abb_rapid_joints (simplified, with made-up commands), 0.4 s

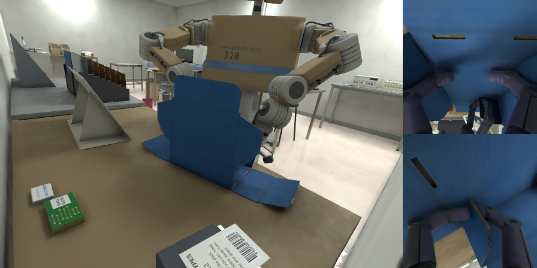R joints 77 17 -109 90 -43 -33 97, 468 -87 8, 45 21 -87, 46 78 43, 0, tips 0 -8 123, 0 6 133. L joints 82 9 -118 60 -37 25 -37, 449 58 8, -7 -47 -88, 99 -14 0, 48, tips 0 34 131, 0 -31 131. Torso joints 522. Base. Camera 1021 177 352, -87 -33 -38, -38 92 8
T_ROB_R: MoveAbsJ [77.2,17.0,-108.9,89.6,-42.9,-33.3,96.9], v10, fine, tool0;
T_ROB_R: g_MoveTo 0.0;
T_ROB_R: Set_thumb [0.0,-8.0,123.2];
T_ROB_R: Set_index [0.0,6.0,132.8];
T_ROB_L: MoveAbsJ [82.2,9.1,-118.4,59.8,-37.5,25.2,-37.1], v10, fine, tool0;
T_ROB_L: g_MoveTo 48.4;
T_ROB_L: Set_thumb [0.0,34.2,130.8];
T_ROB_L: Set_index [0.0,-30.7,131.3];
Set_torso [521.6];
Set_base [0.0,0.0,0.0];

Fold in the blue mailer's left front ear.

T_ROB_R: MoveAbsJ [76.0,17.5,-109.9,89.3,-39.6,-34.0,95.1], v20, fine, tool0;
T_ROB_R: Set_thumb [0.0,-2.2,122.7];
T_ROB_R: Set_index [0.0,-17.6,113.8];
T_ROB_L: MoveAbsJ [86.7,16.7,-120.5,63.2,-38.7,28.4,-42.9], v200, fine, tool0;
T_ROB_L: g_MoveTo 48.8;
T_ROB_L: Set_thumb [0.0,33.7,129.8];
T_ROB_L: Set_index [0.0,-32.0,130.3];
Set_base [-0.1,0.0,0.0];
